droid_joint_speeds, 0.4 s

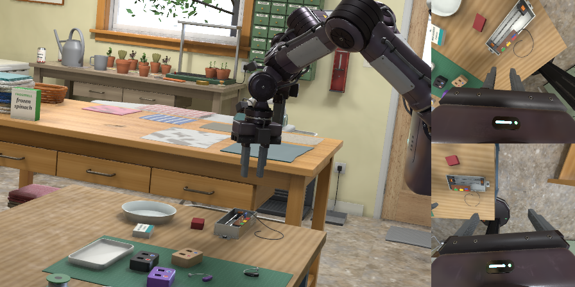R joints -38 146 54 103 -79 40 150, 470 -188 1148, 0 0 -100, 0 -100 0, 110. L joints 130 11 -127 94 -60 37 110, 498 53 1058, 0 0 -100, -86 -51 0, 30. Torso joints 749. Camera 332 1728 1420, 15 -97 -18, -98 -17 10

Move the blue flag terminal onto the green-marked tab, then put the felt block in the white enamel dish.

[0.00, 0.00, 0.00, 0.00, 0.00, 0.00, 0.00, 0.00, -0.15, -0.33, -0.04, -0.24, 0.17, 0.01, -0.51, 0.73, 0.000]
